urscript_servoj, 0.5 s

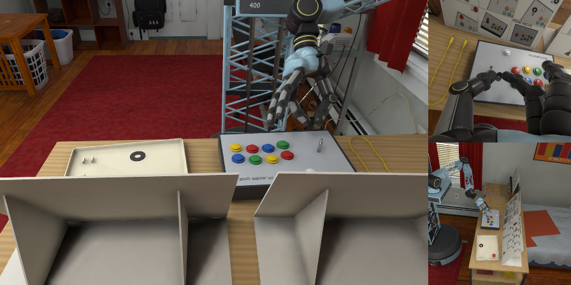R joints -71 86 -70 141 152 69 -12, 643 64 130, 73 5 -68, 18 -98 13, 9, tips 0 -18 176, 30 95 176, 0 15 178, -30 94 176. Torso joints 584. Camera 1319 -152 537, -81 -3 -59, -4 100 0
servoj([-1.2323, 1.4999, -1.2281, 2.4681, 2.6554, 1.2064, -0.2038])
rq_move(239)
set_thumb([0.000, -0.018, 0.176])
set_index([0.030, 0.095, 0.176])
set_middle([0.000, 0.015, 0.178])
set_ring([-0.030, 0.094, 0.176])
set_torso([0.584])

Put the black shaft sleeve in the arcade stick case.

servoj([-1.2443, 1.5027, -1.2253, 2.4622, 2.6520, 1.2322, -0.2196])
rq_move(255)
set_thumb([0.000, -0.013, 0.174])
set_index([0.030, 0.096, 0.176])
set_middle([0.000, 0.006, 0.175])
